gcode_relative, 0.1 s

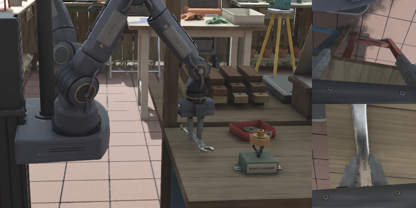R 433 -236 52, 0 0 -100, 100 9 0, 19. L 227 192 264, 0 0 -100, 0 100 0, 110. Base. Camera -8 -1729 629, 20 94 -29, 98 -20 2

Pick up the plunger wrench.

T1 G91 G1 X10.6 Y-8.5 Z15.9 A0.0 B0.0 C3.4 S0.1
